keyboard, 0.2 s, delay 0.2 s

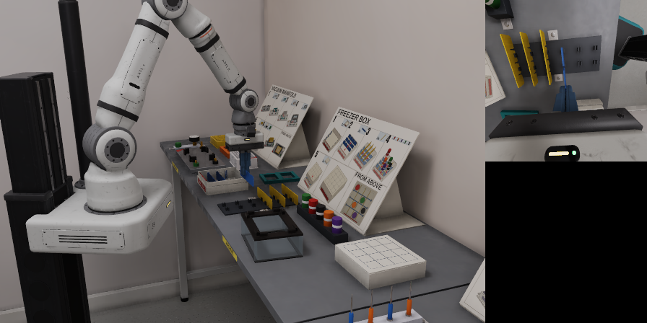R -5 462 1459, -1 100 -1, -95 -1 -31, 1. Base. Camera 1410, -1 28 96, 100 3 0

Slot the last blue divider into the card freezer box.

> a15 f1 w46 x1
